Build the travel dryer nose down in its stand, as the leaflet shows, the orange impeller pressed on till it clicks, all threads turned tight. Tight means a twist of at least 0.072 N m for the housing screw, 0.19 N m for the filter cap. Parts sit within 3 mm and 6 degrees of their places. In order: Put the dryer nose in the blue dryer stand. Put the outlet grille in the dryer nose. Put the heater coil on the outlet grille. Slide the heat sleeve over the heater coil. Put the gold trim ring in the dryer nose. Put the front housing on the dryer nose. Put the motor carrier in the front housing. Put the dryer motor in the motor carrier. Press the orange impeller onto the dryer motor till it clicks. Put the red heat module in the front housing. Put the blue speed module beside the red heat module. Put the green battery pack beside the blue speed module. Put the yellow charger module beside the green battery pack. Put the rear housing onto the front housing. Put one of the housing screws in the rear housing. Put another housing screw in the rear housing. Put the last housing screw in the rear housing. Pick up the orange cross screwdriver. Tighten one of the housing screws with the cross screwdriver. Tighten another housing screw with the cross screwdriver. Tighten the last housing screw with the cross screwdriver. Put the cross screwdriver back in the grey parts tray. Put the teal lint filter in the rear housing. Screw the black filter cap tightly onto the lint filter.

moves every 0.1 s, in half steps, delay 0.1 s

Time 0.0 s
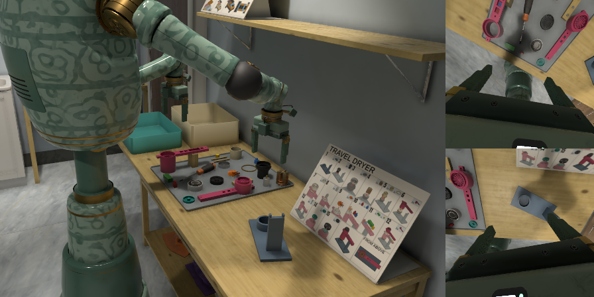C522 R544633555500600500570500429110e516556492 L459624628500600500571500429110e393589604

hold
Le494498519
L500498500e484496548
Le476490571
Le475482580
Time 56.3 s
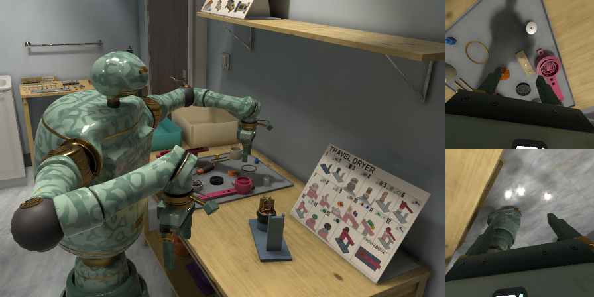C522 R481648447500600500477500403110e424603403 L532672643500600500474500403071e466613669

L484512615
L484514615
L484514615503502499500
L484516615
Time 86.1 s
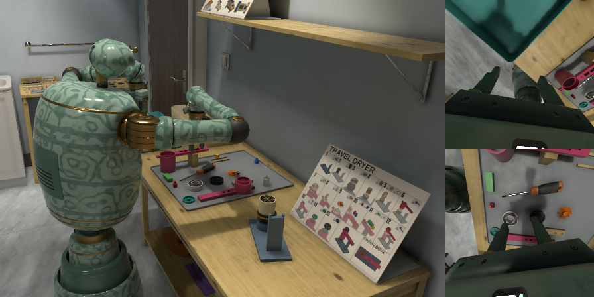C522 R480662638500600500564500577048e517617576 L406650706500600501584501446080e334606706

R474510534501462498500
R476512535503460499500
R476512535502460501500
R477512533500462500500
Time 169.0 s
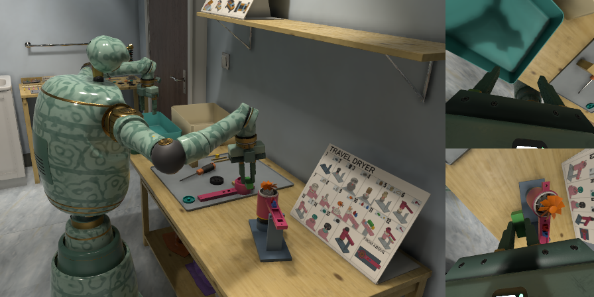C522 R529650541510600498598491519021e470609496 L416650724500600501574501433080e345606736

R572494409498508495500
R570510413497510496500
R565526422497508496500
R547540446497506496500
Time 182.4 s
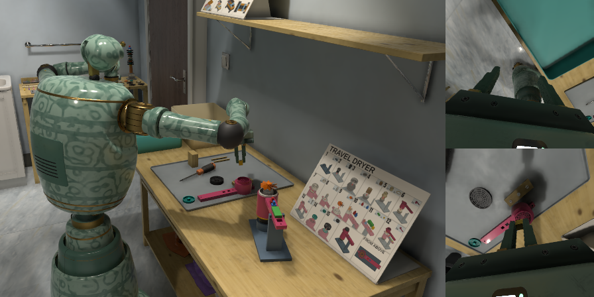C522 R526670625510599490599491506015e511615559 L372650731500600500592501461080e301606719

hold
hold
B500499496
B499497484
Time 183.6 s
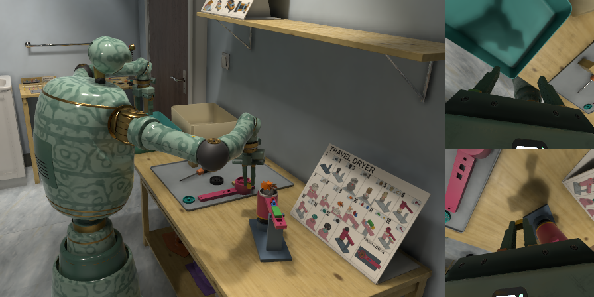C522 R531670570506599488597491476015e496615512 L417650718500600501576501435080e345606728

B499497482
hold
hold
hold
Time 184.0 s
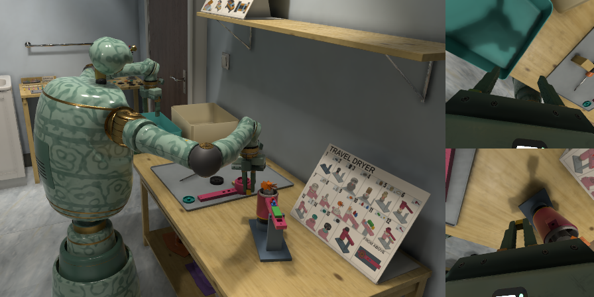C522 R530670564506599488596491473015e494615507 L421650716500600501574501433080e350606728

hold
R497480485500498500500
R493460468498494499500
R489450439497490498500
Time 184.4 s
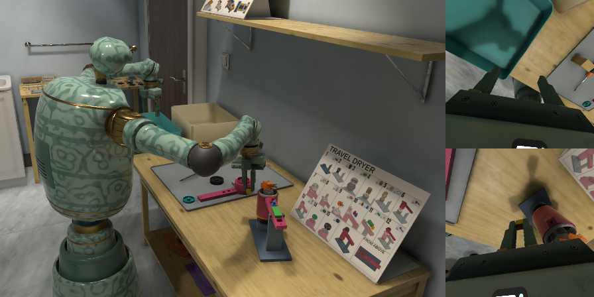C522 R530667563506599488596491474015e493615507 L421650716500600501574501433080e350606728

R485454412497486498500
R488460395496482500500
R497466391494480499500
R513472391493480496500
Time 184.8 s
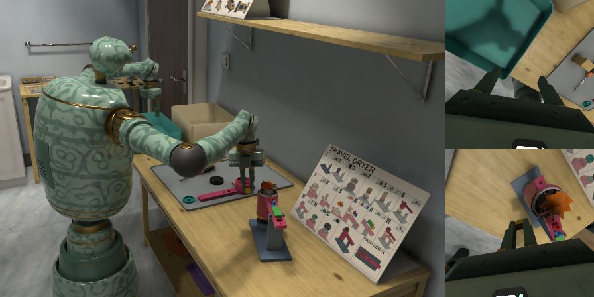C522 R528657541509599486598489487015e479610492 L421650716500600501574501433080e350606728

R528476394493480496500
R545482399495480497500
R561488404496480495500e482510487
R572498412494480494500
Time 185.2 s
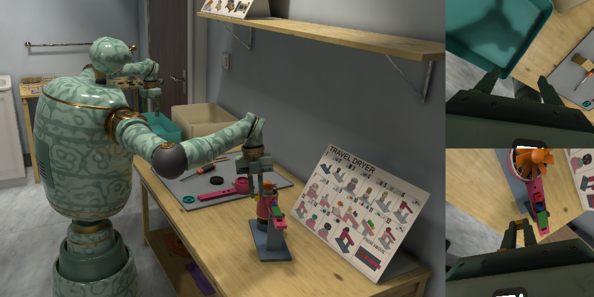C522 R537654520514598484599486501015e471609487 L421650716500600501574501433080e350606728

R574506422494482494500
R559516444496486495500
R540522465497490496500
R520516484
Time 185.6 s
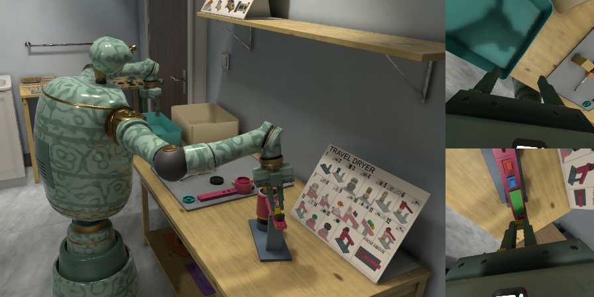C522 R548656508517597484598484511015e473610488 L421650716500600501574501433080e350606728

hold
R501502503
R499500502
hold
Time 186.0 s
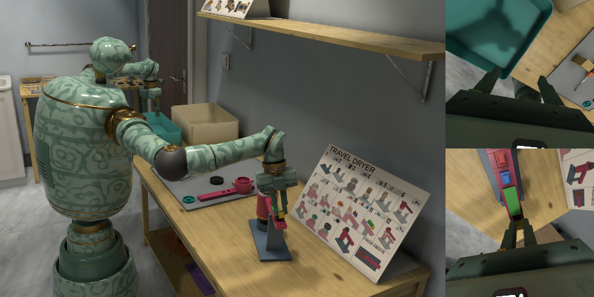C522 R550657507518597483598484513015e473610488 L421650716500600501574501433080e350606728

hold
R499502502
R499506502
R496510503500502500500
R496510503
R495510504
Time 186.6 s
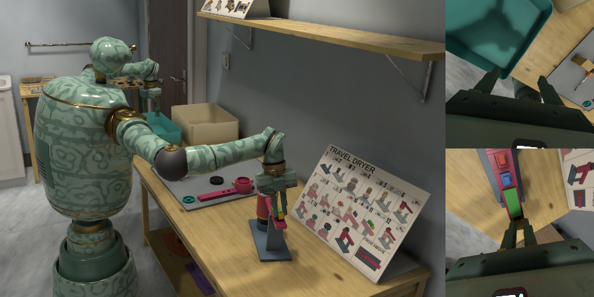C522 R549659508518597483598484512015e473610488 L421650716500600501574501433080e350606728

R493506505
R493502505502500501500
R496502503508500509500
R500504500517500519500
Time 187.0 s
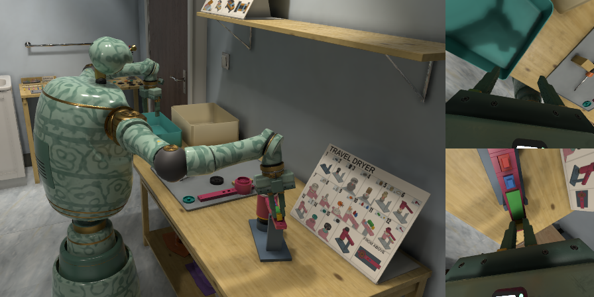C522 R548660508518597483598484512015e473610488 L421650716500600501574501433080e350606728

R501504498518500521500
R504506497517500519500
R505506496516500516500
R505506496510500510500
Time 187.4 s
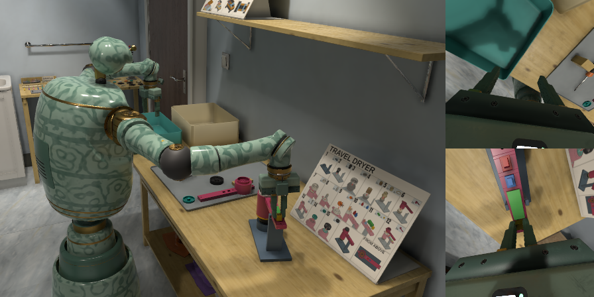C522 R548660508505600496599496510015e477610491 L421650716500600501574501433080e350606728

hold
hold
R498502499
hold
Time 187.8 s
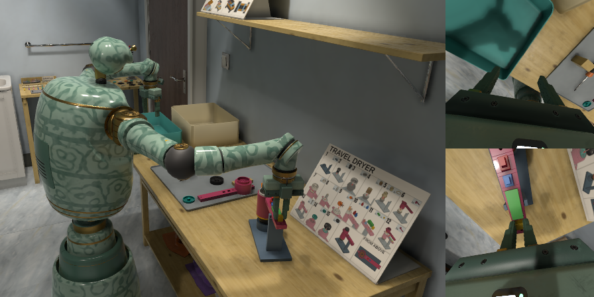C522 R549661508500600500599500510015e479610492 L421650716500600501574501433080e350606728

R498504499
R501508498
R501510498
hold
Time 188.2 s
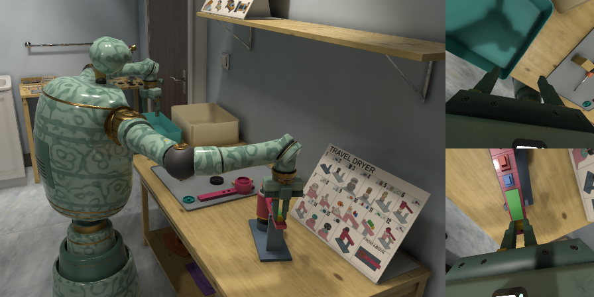C522 R549662508500600500599500510015e479610492 L421650716500600501574501433080e350606728

hold
hold
R500500500500500500510
hold
hold
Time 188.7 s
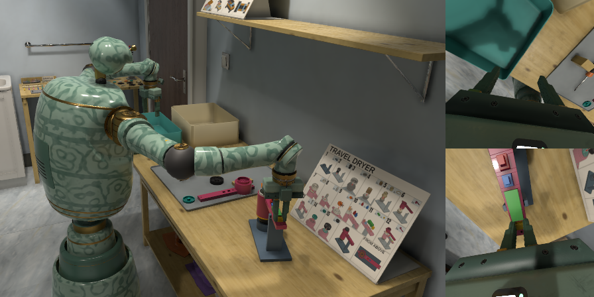C522 R549663508500600500599500510025e479610492 L421650716500600501574501433080e350606728

hold
R498492499
R498474499
R497464510500504500500
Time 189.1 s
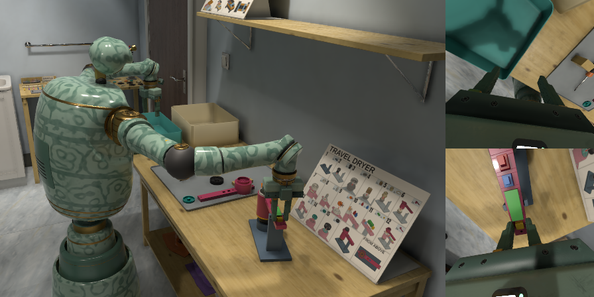C522 R549662508500600500599500510025e479610492 L421650716500600501574501433080e350606728

R492466527500510500500
R483470555500518500523
R475472580500526500500
R470476598500530500500
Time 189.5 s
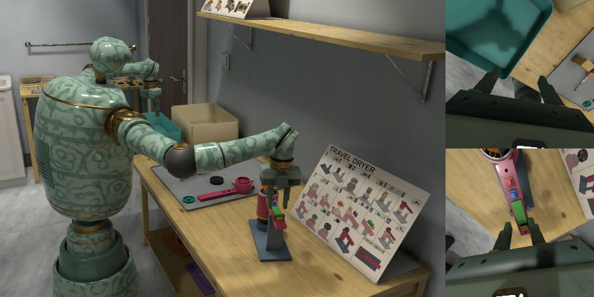C522 R546654518500600500600500498048e479610493 L421650716500600501574501433080e350606728

R469480604500534500500
R467484608502536501500
R467488608502536501500
R467490608502534501500
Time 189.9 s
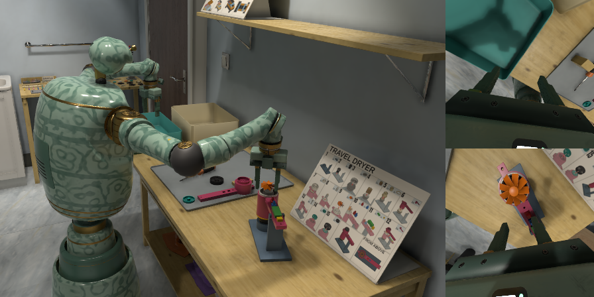C522 R540651540501600500596499473048e484610496 L421650716500600501574501433080e350606728

R466494609502534501500
R466498609501534503500
R467500608501536503500e545498551
R470504607500536500500
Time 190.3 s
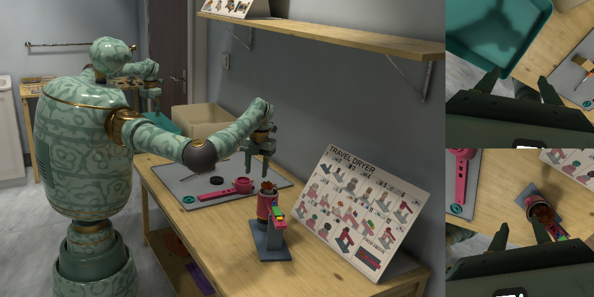C522 R534650560500600500589500454048e490611503 L421650716500600501574501433080e350606728

R468508606500534500500
R468516606502534501500
R468520606502534501500
R467528603503534499500
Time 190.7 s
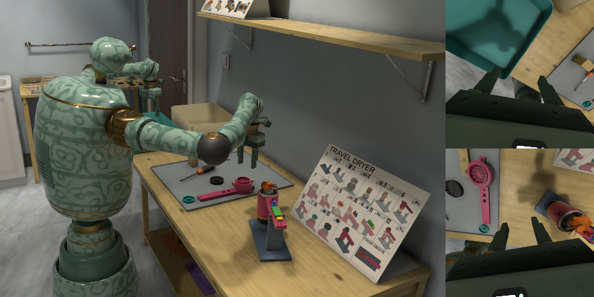C522 R527653585500600499572500431048e501611519 L421650716500600501574501433080e350606728

R469536600503534499500
R470550593502532501500
R474562587502528501500
R478576572500524500500
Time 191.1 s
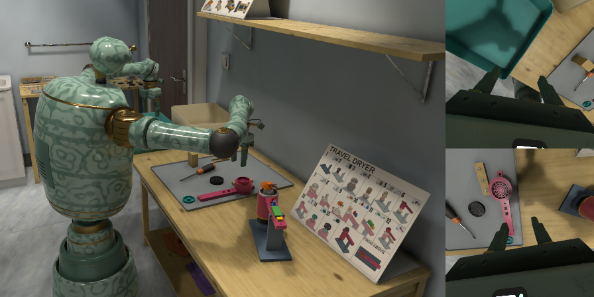C522 R521663605500600499555500416048e507613535 L421650716500600501574501433080e350606728

R482588556500518500500
R489586535503512499500
R495570518503506499500
R500546504
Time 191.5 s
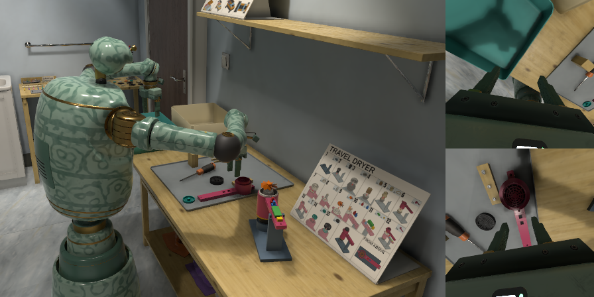C522 R518680614499600499546500411048e508621543 L421650716500600501574501433080e350606728

hold
hold
hold
R499500497
R497510496
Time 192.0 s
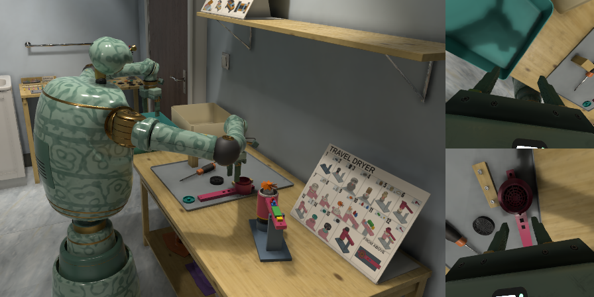C522 R518682614500600500546500411048e508623543 L421650716500600501574501433080e350606728

R496528495
R497546494
R497556496
R498554499
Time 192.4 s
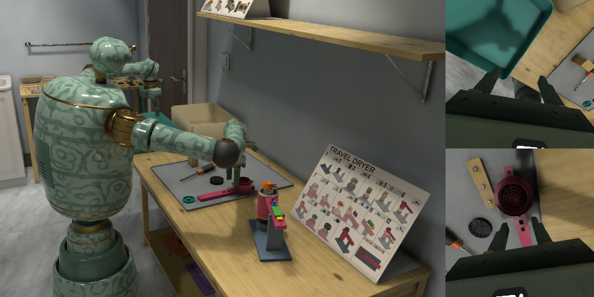C522 R518688613500600500546500411048e508625542 L421650716500600501574501433080e350606728

R498548499
R498532499
R498514499
R500502500
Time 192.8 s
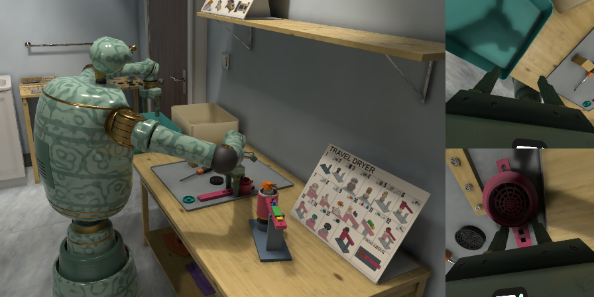C522 R518698613500600499546500411048e507630543 L421650716500600501574501433080e350606728

hold
R500500500501500498474
hold
R499498497500500500500
